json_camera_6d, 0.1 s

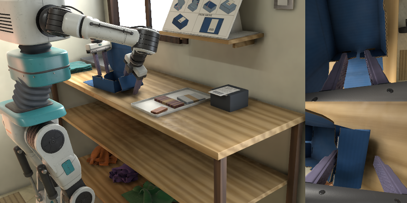R -109 -81 1767, -21 59 78, 54 73 -41, 84. L -268 -160 1950, 16 94 28, -76 30 -57, 40. Base. Camera 1350, -6 -94 -33
{"right": {"position": [-0.109, -0.081, 1.767], "rotation": [0.814, -0.334, 0.475, 0.542, 0.732, -0.414], "gripper": 0.084}, "left": {"position": [-0.268, -0.160, 1.950], "rotation": [0.628, 0.123, -0.769, -0.761, 0.305, -0.573], "gripper": 0.040}, "base": [0.000, 0.000, 0.000]}

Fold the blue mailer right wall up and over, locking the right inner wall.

{"right": {"position": [-0.119, -0.091, 1.778], "rotation": [0.815, -0.336, 0.472, 0.541, 0.732, -0.415], "gripper": 0.084}, "left": {"position": [-0.270, -0.139, 1.952], "rotation": [0.633, 0.126, -0.764, -0.762, 0.279, -0.585], "gripper": 0.042}, "base": [0.000, 0.000, 0.000]}
